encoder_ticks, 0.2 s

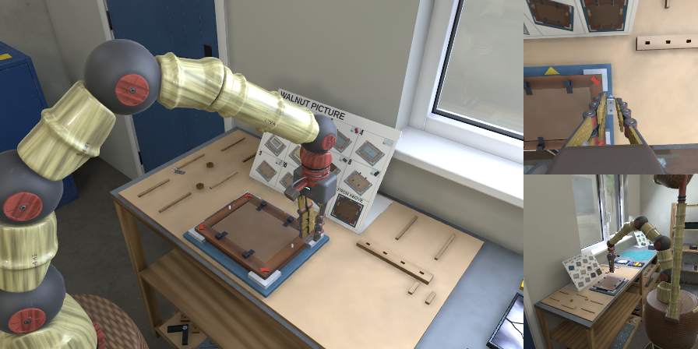R joints 21 16 27 82 0 55 -19, 606 -216 881, 1 -1 -100, -2 -100 1, 19. Torso joints 80. Camera -37 -628 1597, 61 54 -58, 66 -75 -2
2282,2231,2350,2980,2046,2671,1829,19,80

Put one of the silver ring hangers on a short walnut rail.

2249,2200,2362,3016,2052,2657,1862,10,80
